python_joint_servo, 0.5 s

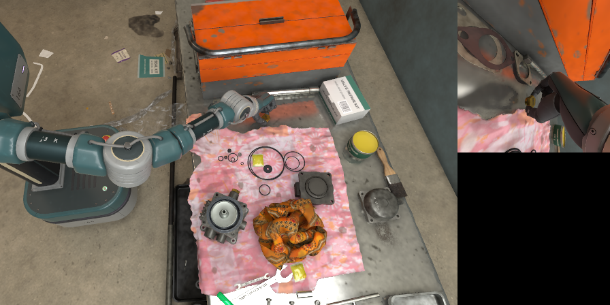R joints 78 18 -98 52 81 -27 -34, 768 -32 34, 44 -21 -87, 45 89 1, 12, tips 15 27 124, 15 64 125, 7 44 64, -10 41 57, -21 41 52. Torso joints 356. Camera 553 -514 862, 8 40 -91, 99 -15 2
arm.servo_j([1.355, 0.309, -1.706, 0.900, 1.409, -0.479, -0.585])
arm.gripper.move(0.012)
arm.move_thumb(0.015, 0.027, 0.124)
arm.move_index(0.015, 0.064, 0.125)
arm.move_middle(0.007, 0.044, 0.064)
arm.move_ring(-0.010, 0.041, 0.057)
arm.move_little(-0.021, 0.041, 0.052)
torso.move(0.356)

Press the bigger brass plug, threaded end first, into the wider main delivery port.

arm.servo_j([1.352, 0.312, -1.678, 0.905, 1.393, -0.499, -0.587])
arm.gripper.move(0.000)
arm.move_thumb(0.016, 0.041, 0.120)
arm.move_index(0.017, 0.051, 0.121)
arm.move_middle(0.007, 0.045, 0.063)
arm.move_ring(-0.011, 0.042, 0.056)
arm.move_little(-0.022, 0.042, 0.051)
